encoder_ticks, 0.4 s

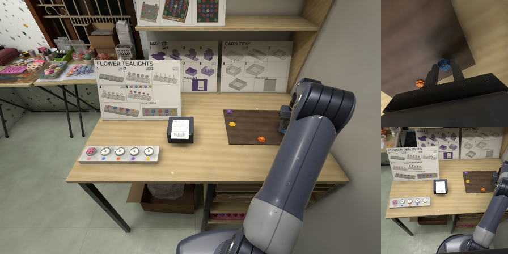R joints 37 55 51 0 74 -16, 537 -360 47, 0 0 -100, -35 -94 0, 32. Torso joints 424. Base. Head -6 45. Camera 22 143 632, 70 -7 -71, -10 -99 0
2468,2676,2624,2045,2893,1861,32,424,0,0,2048,1980,2561

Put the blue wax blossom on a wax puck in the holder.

2394,2536,2863,2043,2792,1958,30,424,0,0,2048,1980,2561
